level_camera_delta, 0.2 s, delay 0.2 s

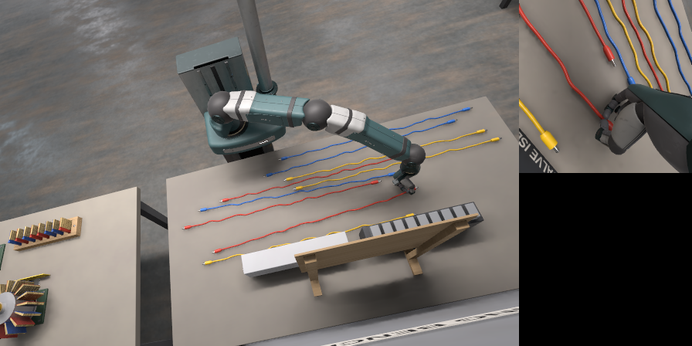R 380 1170 430, 38 73 -57, -26 68 69, 0, tips 18 38 107, 20 54 108, 7 45 62. Base. Camera 2004, -17 89 43, 98 18 0

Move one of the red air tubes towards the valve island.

R508504501500499500501t501509495i500493496m500500500 B500500500
